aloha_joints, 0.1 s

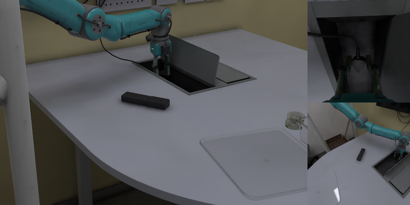R joints -21 52 36 0 -84 -68, 1034 288 730, 7 2 -100, 100 0 7, 38. Camera 41 -1258 1398, 48 78 -40, 85 -52 1
[-0.375, 0.909, 0.628, -0.002, -1.464, -1.194, 0.40]

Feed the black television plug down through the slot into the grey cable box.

[-0.376, 0.929, 0.525, -0.002, -1.376, -1.193, 0.27]
